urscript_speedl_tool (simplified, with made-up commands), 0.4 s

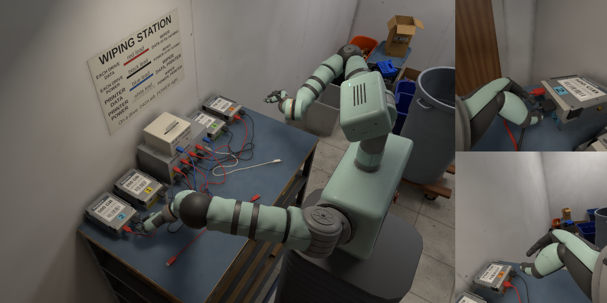R 159 900 1178, -71 51 49, 57 0 82, 7, tips 13 25 104, 13 54 105, 5 36 62. L -304 1088 714, -63 67 39, 53 0 85, 10, tips 13 -23 105, 13 -55 106, 5 -37 61. Base. Camera 1132, 0 71 70, 100 0 0

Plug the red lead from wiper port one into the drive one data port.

right: speedl(in_tool([0.000, 0.000, 0.001, 0.00, 0.00, 0.00]), a=5)
right: rq_move(231)
right: set_thumb([0.000, 0.000, 0.000])
right: set_index([0.000, 0.000, 0.000])
right: set_middle([0.000, 0.000, 0.000])
left: speedl(in_tool([0.005, -0.001, -0.036, 0.02, 0.02, -0.01]), a=5)
left: rq_move(223)
left: set_thumb([0.000, 0.000, 0.000])
left: set_index([0.000, 0.000, 0.000])
left: set_middle([0.000, 0.000, 0.003])
set_base([0.000, 0.000, 0.000])
